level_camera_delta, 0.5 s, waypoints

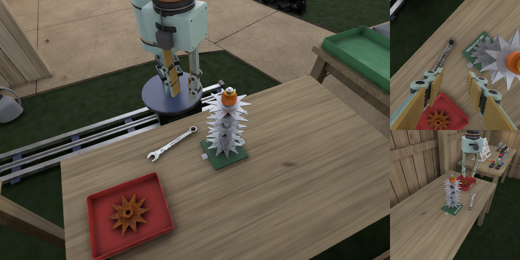R -52 447 500, 0 100 0, 88 0 -48, 50. Camera 741, -3 79 62, 100 4 0

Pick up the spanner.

R468546503500411501500
